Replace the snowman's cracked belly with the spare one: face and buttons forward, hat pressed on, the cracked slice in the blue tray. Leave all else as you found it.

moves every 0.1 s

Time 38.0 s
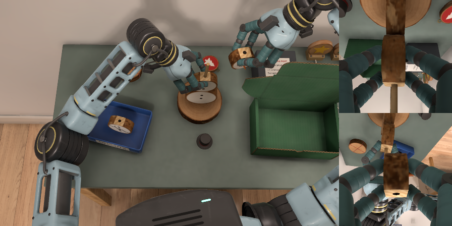C569 R541668352446583487525501403019t519483630i519518631m481518631r481483630e608645296 L517701354558581498502501600019t519515630i519480631m481481631r481516631e438686303

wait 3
L499500499t500480492i500534482m500533482r500469483
Lt500493498i500513496m500512496r500489496
Lt500501500i500499500m500499500r500501500
Lt500503500i500497500m500497500r500503500
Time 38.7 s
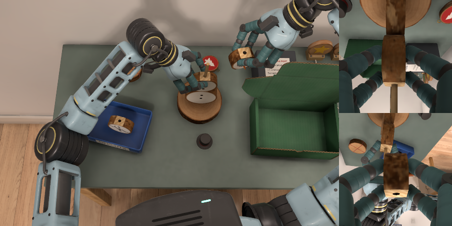C569 R541668352446583487525501403019t519483630i519518631m481518631r481483630e608645296 L517701354558581498502500600023t519517631i519479631m481480631r481518631e438686303

Lt500505500i500495500m500495500r500505500
Lt500509500i500493500m500493500r500508500
hold
Lt500505500i500499500m500498500r500504500
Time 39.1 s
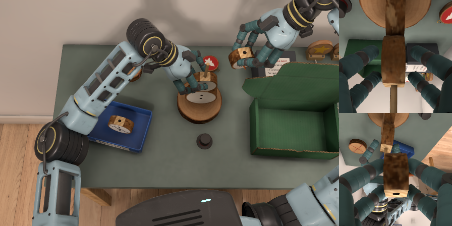C569 R541668352446583487525501403019t519483630i519518631m481518631r481483630e608645296 L517701354558581498502501600036t519525631i519473631m481474631r481525631e438687303

R497499499500501499500 L498497498t500506500i500496500m500496500r500506500
R488499499500504498500 L491488499m500496500
R476498500500509497500 L482478499t500506500i500495500m500494500r500506500
R464498501501513496500 L468473499500501497500t500512500i500488500m500487500r500513500
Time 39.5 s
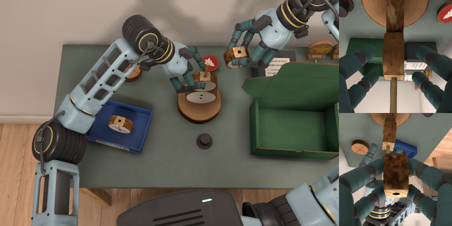C569 R537668353448585490519500402019t519483630i519518631m481518631r481483630e606643296 L514697354558581498502500600046t519531631i519469631m481469631r481531631e436685303

R458498501501516496500 L456472498500501493500
R459497500501515496500 L448471500499502489500
R466497498500512497500 L447470501499502487500
R478497498 L453473501499502488500
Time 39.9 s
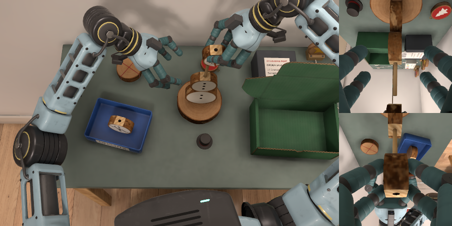C569 R525668353451587498505500400019t519483630i519518631m481518631r481483630e600637297 L500688354566575497504501600065t519541631i519460631m481459631r481540631e426685301

L462477500500501490500
L476485500500501493500
R499499498 L488492499
Rt500526488i500458469r500536478
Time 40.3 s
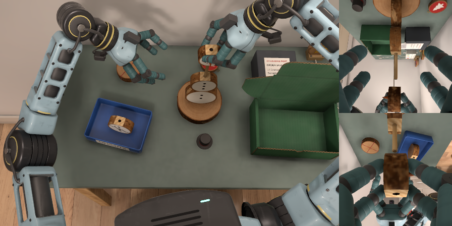C569 R523667353451587499502500400019t519483630i519518631m481518631r481483630e599636297 L490682354573569496505500600066t519541631i519459631m481459631r481541631e421685299

hold
hold
R500504499
R500509500
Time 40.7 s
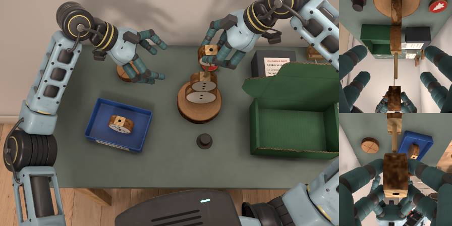C569 R523668353451587499502500400019t519483630i519518630m481518630r481483630e599636297 L490682354573568496505501600066t519541631i519459631m481459631r481541631e421685299

R500512500
R500512500
R499510499
R499509498
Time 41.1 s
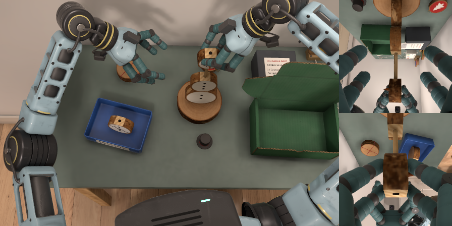C569 R523672353451587499502500400019t519483630i519518630m481518630r481483630e600637297 L490682354573568496505501600066t519541631i519459631m481459631r481541631e421685299

hold
hold
hold
hold
R500512499
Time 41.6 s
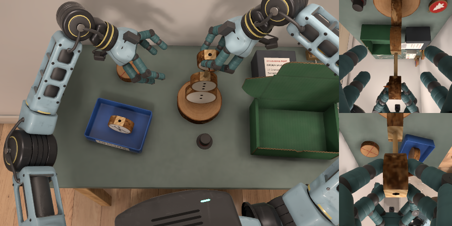C569 R523673353451587499502500400019t519483630i519518630m481518630r481483630e600637297 L490682354573568496505501600066t519541631i519459631m481459631r481541631e421685299

R500524499
R499533499
R499533499e507511506
R500528499 Le503501501
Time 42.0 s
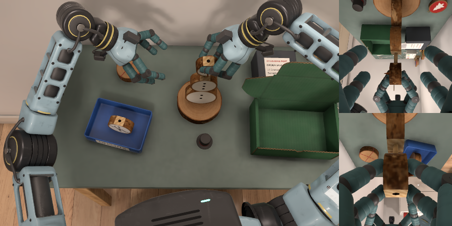C569 R523682353451587499502500400019t519483630i519518630m481518630r481483630e602640298 L490682354573568496505501600066t519541631i519459631m481459631r481541631e421685299

R500521499
R499513499
R499506498
hold
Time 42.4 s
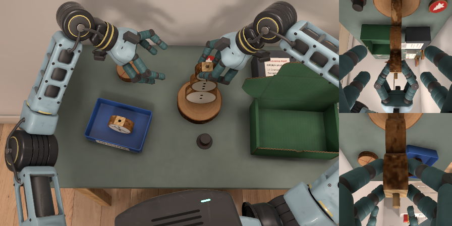C569 R523688353451587499502500400019t519483630i519518630m481518630r481483630e603642299 L490682354573568496505501600066t519541631i519459631m481459631r481541631e421686299

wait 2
Rt500514495i500476488m500478490r500520492
Rt501500500i500500501m500501500r500501500
Rt500498500i500502500m500502500r500498500
Rt500496500i500504500m500504500r500496500
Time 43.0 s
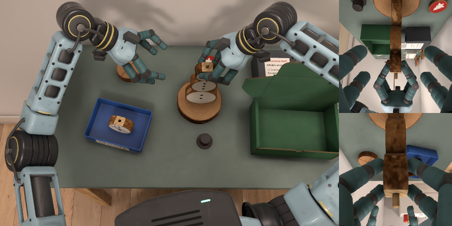C569 R523688353451587499502500400023t519481631i519520631m481520631r481481631e603642299 L490682354573568496505501600066t519541631i519459631m481459631r481541631e421686299

Rt500494500i500506500m500506500r500494500
Rt500493500i500506500m500506500r500493500
Rt500496500m500504500r500495500
Ri500502500
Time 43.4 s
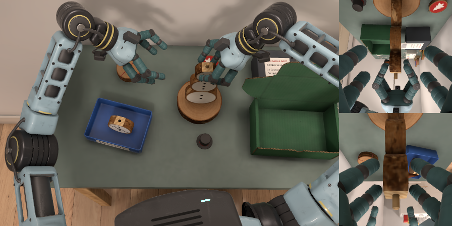C569 R523688353451587499502500400035t519474631i519526631m481526631r481474631e603642299 L490682354573568496505501600066t519541631i519459631m481459631r481541631e421686299

R504492499t500495500i500505500m500505500r500495500
R511480499
R517468495501499501500t500492500i500508500m500508500r500492500
R521462487500496501500
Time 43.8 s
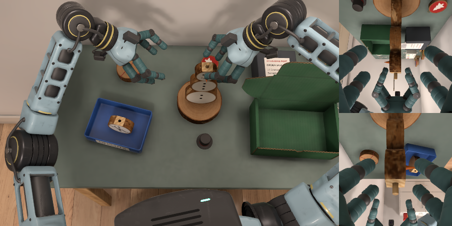C569 R526683353450587499502500400044t519469631i519530631m481530631r481470631e605641297 L490682355573568496505501600066t519541631i519459631m481459631r481541631e421686299

R518468473500494502500
R512484457499492502500
R505505446499491502500
R500525444499490502500
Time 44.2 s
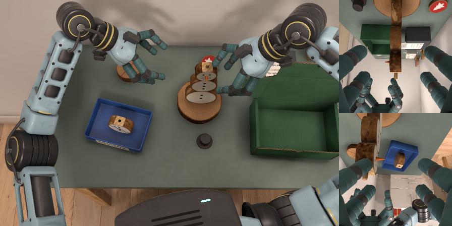C569 R530676342448586495509500400052t519466631i519534631m481534631r481466631e611645291 L490682354573568496505501600066t519541631i519459631m481459631r481541631e421686299

R497541450499490502500e525536490
R495553458499491502500
R495561468499492502500
R495564477499492502500
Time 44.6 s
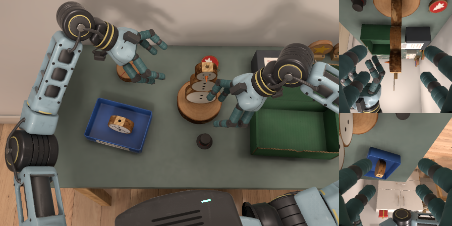C569 R529695327447584489520500402052t519466631i519534631m481534631r481466631e619657288 L490682354573568496505501600066t519541631i519459631m481459631r481541631e421686299

R496566484499492502500
R498566491500493502500
R499561495500493502500
R500552498500494501500
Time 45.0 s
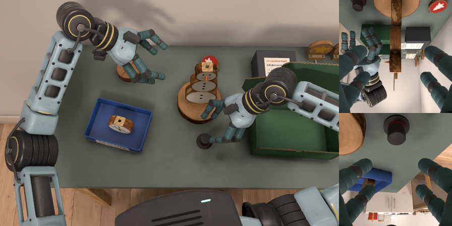C569 R529716324446582484529500404052t519466631i519534631m481534631r481466631e621664289 L490682354573568496505501600066t519541631i519459631m481459631r481541631e421686299

R500538498500495501500
hold
R500509499
hold
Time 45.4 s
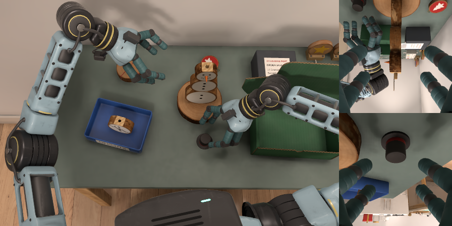C569 R529724324446582482532500405052t519466631i519534631m481534631r481466631e620665290 L490682354573568496505501600066t519541631i519459631m481459631r481541631e421686299

R499500499
hold
R498500498t500501500i500499500m500499500r500501500
R494507497t500505499i500492499m500493499r500508499
R489515495t500501500i500499500m500499500r500501500
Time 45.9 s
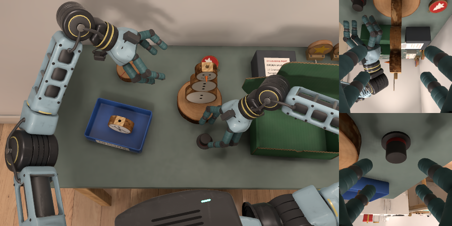C569 R528724324446582482532500405050t519467631i519533631m481533631r481467631e620664291 L490682354573568496505501600066t519541631i519459631m481459631r481541631e421686299

R486521494t500506500i500490499m500490499r500510499e490492515
R485522493t500500501i500502501m500501501r500499501e488493517
R487519494i500502500e489494515
R490515495e490495513
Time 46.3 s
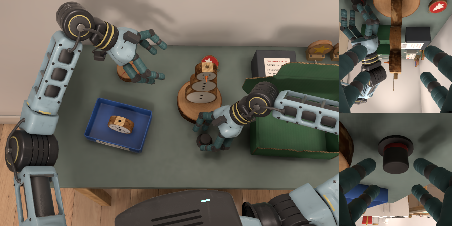C569 R524731322446582482532500405044t519469631i519530631m481530631r481471631e616661296 L490682355573568496505501600066t519541631i519459631m481459631r481541631e421686299

R493509497e493497509
Ri500501500
hold
Rt500505500i500495500m500495500r500506500
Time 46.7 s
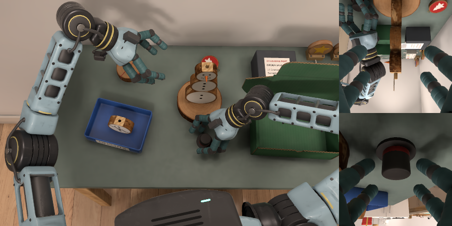C569 R522734322446582482532500405047t519469631i519532631m481532631r481469631e615661298 L490682354573568496505501600066t519541631i519459631m481459631r481541631e421686299

hold
Rt500505500m500495500
Rt500506500i500495500m500494500r500506500
Rt500505500i500495500m500494500r500506500
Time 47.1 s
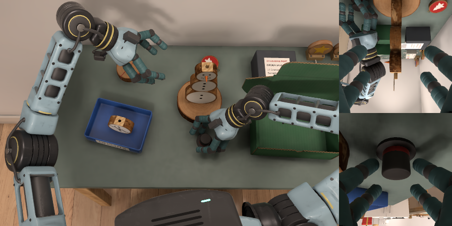C569 R522734322446582482532500405037t519474631i519527631m481526631r481475632e615661298 L490682354573568496505501600066t519541631i519459631m481459631r481541631e421686299

Rt500506500i500495500m500494500r500506500
Rt500506500i500495500m500494500r500506500
Rt500503500i500495500m500494500r500506500
Rt500500499i500501500m500494500r500506500
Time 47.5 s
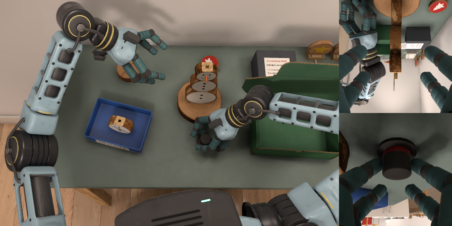C569 R522734322446582482532500405028t519479632i519524631m481520631r481482632e615661298 L490682354573568496505501600066t519541631i519459631m481459631r481541631e421686299

R500500498m500494500r500506500
Rm500494500r500506500
Ri500499500m500494500r500506500
Ri500499500m500494500r500506500
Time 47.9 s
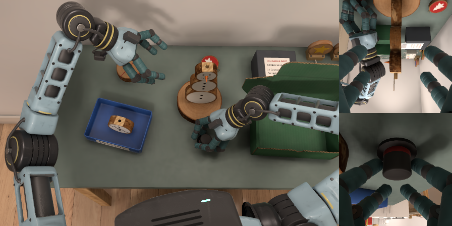C569 R522734322446582482532500405030t519479631i519525631m481513631r481488632e615661298 L490682354573568496505501600066t519541631i519459631m481459631r481541631e421686299

Rt500499501m500494500r500506500
Rm500494500r500506500
Rr500503499
Rt500507498i500489497m500491496r500509495
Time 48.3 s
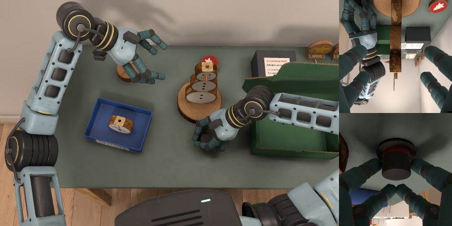C569 R522734322446582482532500405031t519477632i519525631m481508632r481493632e615661298 L490682354573568496505501600066t519541631i519459631m481459631r481541631e421686299

Rt500514496i500480494m500483491r500517491
Rt500517494i500475491m500478487r500523487
hold
Ri500476491
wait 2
R500486500
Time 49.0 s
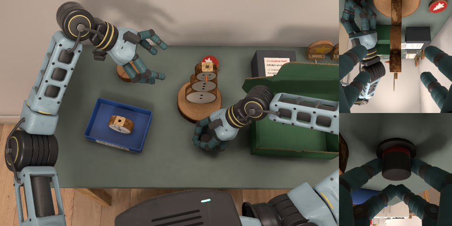C569 R522734322446582482532500405025t519480631i519522631m481506631r481495631e615661298 L490682354573568496505501600066t519541631i519459631m481459631r481541631e421686299

R500472501500503500500
R499456505500508500500
R498446510500512500500
R495439513500515500500
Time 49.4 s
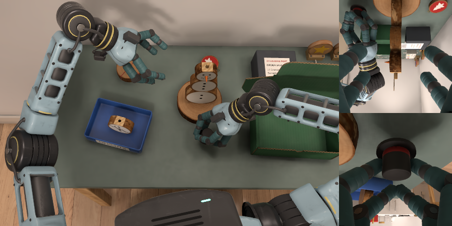C569 R522722324445582486525500403025t519480631i519522631m481506631r481495631e617659294 L490682354573568496505501600066t519541631i519459631m481459631r481541631e421686299

R493435515500515500500
R491433513500514500500e495479494
R490432512500513500500
R489431510500513500500
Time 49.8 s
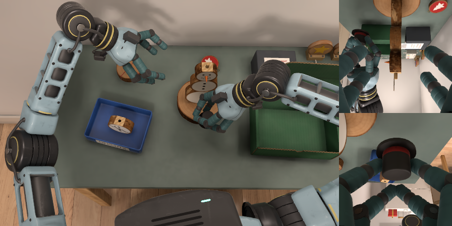C569 R520701329444582495509500400025t519480631i519522631m481506631r481495631e616653291 L490682354573568496505501600066t519541631i519459631m481459631r481541631e421686299

R489431512500513501500
R490433517500513501500
R492437524500512501500
R496446535500512500500
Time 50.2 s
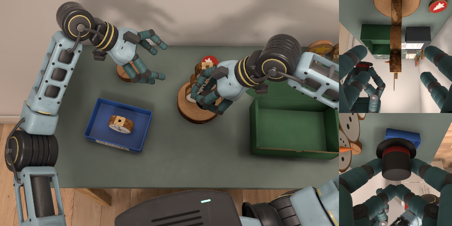C569 R517682333443582503496500400025t519480631i519522631m481506631r481495631e611642289 L490682354573568496505501600066t519541631i519459631m481459631r481541631e421686299

R500456544500511500500e477480511
R503469548500510501500
R505480544501507501500
R504490530501505501500
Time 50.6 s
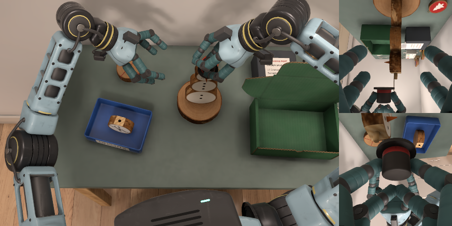C569 R518667349444582509483499401025t519480631i519522631m481506631r481495631e604637293 L490682355573568496505501600066t519541631i519459631m481459631r481541631e421686299

hold
hold
R500499500
hold
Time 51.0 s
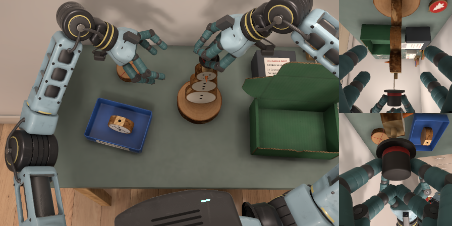C569 R518666354444582511481500402025t519480631i519522631m481506631r481495631e602636294 L490682354573568496505501600066t519541631i519459631m481459631r481541631e421686299

hold
R499504500
R499509501499500500500
R499513501
R499514500
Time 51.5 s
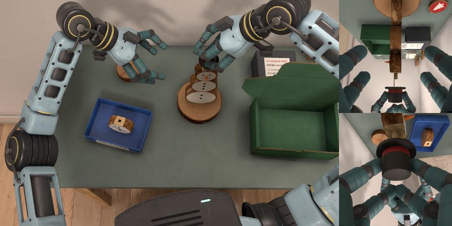C569 R518668354444582511481499402025t519480631i519522631m481506631r481495631e603637295 L490682354573568496505501600066t519541631i519459631m481459631r481541631e421686299

R499512499
R500511499
R500509499
R500508499
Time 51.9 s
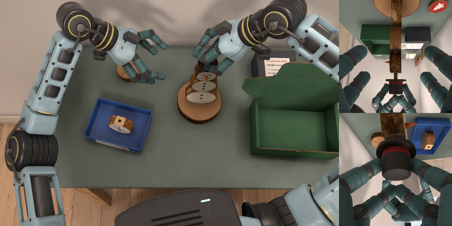C569 R518672354444582510481499402025t519480631i519522631m481506631r481495631e603638295 L490682354573568496505501600066t519541631i519459631m481459631r481541631e421686299

hold
R499503499
hold
hold
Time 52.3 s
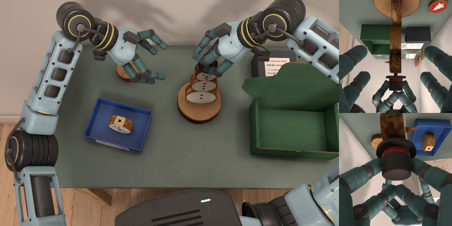C569 R518674354444582510481499402025t519480631i519522631m481506631r481495631e604638295 L490682354573568496505501600066t519541631i519459631m481459631r481541631e421686299

hold
R499503499t500522491i500466483m500470479r500530479
R499507499t500527486i500459475m500463470r500537470
R499509499t500528486i500458475
R499510499i500458474m500463469r500537469
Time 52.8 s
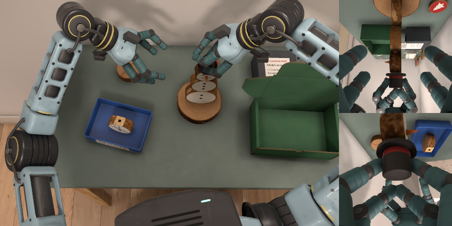C569 R518675354444582511481499402024t519481630i519522631m481505631r481496630e604639295 L490682354573568496505501600066t519541631i519459631m481459631r481541631e421686299

hold
hold
R499506499
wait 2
R499503499
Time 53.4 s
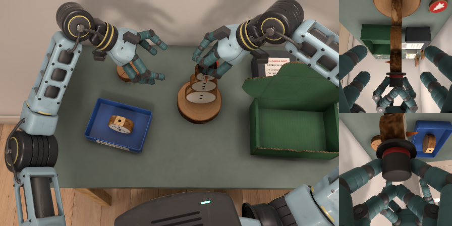C569 R518676354444582511480500402024t519481630i519522631m481505631r481496630e604639295 L490682354573568496505501600066t519541631i519459631m481459631r481541631e421686299

R499501499
R499499499
R499497499
hold
